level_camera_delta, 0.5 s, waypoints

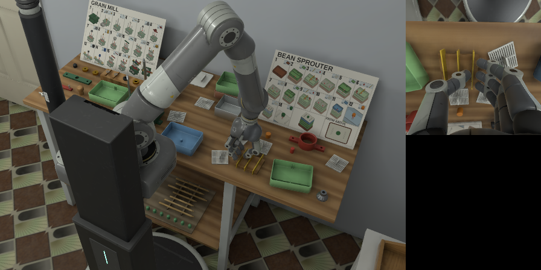R 176 1234 1153, -5 100 3, -87 -5 48, 9, tips 0 -18 176, 30 15 178, 0 15 178, -30 15 178. Base. Camera 1282, 1 70 71, 100 -2 0

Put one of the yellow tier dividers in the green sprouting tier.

R500513500500500500499t500500500i500500500m500500500r500500500 B500500500
